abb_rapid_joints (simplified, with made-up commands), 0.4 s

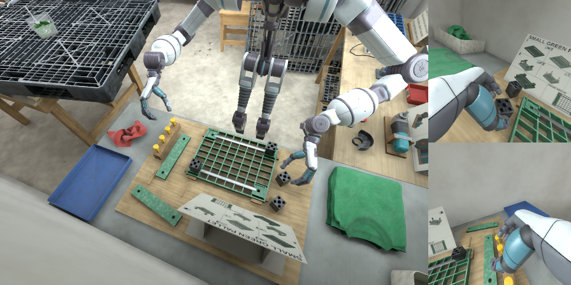R joints -8 42 16 125 49 -52 57, 543 -370 992, 33 62 -71, 88 -47 0, 60, tips 22 18 153, 30 98 155, 6 98 155. L joints 16 63 -44 119 -12 -47 141, 580 290 861, 52 -53 -67, -71 -71 0, 62, tips 22 -17 153, 30 -99 155, 6 -99 154. Torso joints 555. Base. Camera 1027 136 1726, -48 -23 -85, -37 93 -5
T_ROB_R: MoveAbsJ [-8.4,41.7,16.1,125.3,48.7,-52.1,56.8], v10, fine, tool0;
T_ROB_R: g_MoveTo 60.2;
T_ROB_R: Set_thumb [21.5,17.5,153.4];
T_ROB_R: Set_index [30.2,97.8,154.8];
T_ROB_R: Set_middle [5.7,98.5,154.8];
T_ROB_L: MoveAbsJ [16.1,62.7,-44.2,118.9,-12.2,-46.6,140.9], v10, fine, tool0;
T_ROB_L: g_MoveTo 61.6;
T_ROB_L: Set_thumb [21.7,-17.2,153.4];
T_ROB_L: Set_index [29.7,-98.9,154.7];
T_ROB_L: Set_middle [6.2,-99.5,154.2];
Set_torso [554.8];
Set_base [0.0,0.0,0.0];

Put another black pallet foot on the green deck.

T_ROB_R: MoveAbsJ [-8.5,41.7,16.1,125.2,48.7,-52.1,56.8], v10, fine, tool0;
T_ROB_R: g_MoveTo 60.8;
T_ROB_R: Set_thumb [21.7,17.0,153.4];
T_ROB_R: Set_index [30.2,98.0,154.8];
T_ROB_R: Set_middle [5.8,97.7,154.7];
T_ROB_L: MoveAbsJ [17.5,59.4,-46.0,115.6,-13.9,-46.1,140.5], v80, fine, tool0;
T_ROB_L: g_MoveTo 61.4;
T_ROB_L: Set_thumb [21.8,-17.6,153.4];
T_ROB_L: Set_index [29.7,-99.1,154.7];
T_ROB_L: Set_middle [6.2,-99.6,154.2];
Set_base [0.0,-0.1,0.0];
